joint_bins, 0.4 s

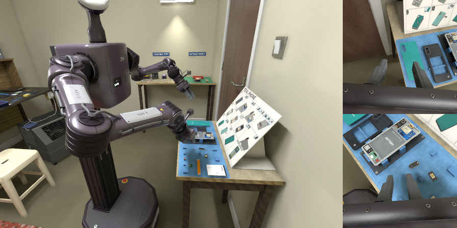R joints 65 43 -87 107 -42 -15 -105, 476 5 70, 26 56 -79, 90 -43 -1, 25. L joints -35 55 43 130 -68 -24 -93, 432 377 167, 63 -9 -77, -14 -99 0, 50. Torso joints 732. Base. Camera 559 -687 535, -23 88 -42, 97 24 -2

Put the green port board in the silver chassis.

140 137 123 101 114 191 66 58 128 128 128 128 128 128 128 115 128 128 128 128
